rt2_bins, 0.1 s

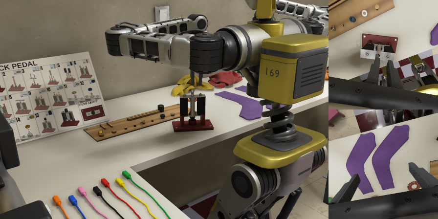R 299 -291 1052, 0 0 -100, 0 100 0, 110. L 301 40 1002, 0 0 -100, -60 -80 0, 16. Base. Camera -620 805 1347, 78 -52 -36, -57 -82 -3

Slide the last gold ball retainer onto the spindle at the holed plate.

0 128 128 128 128 128 128 0 138 140 124 128 128 145 183 128 128 128
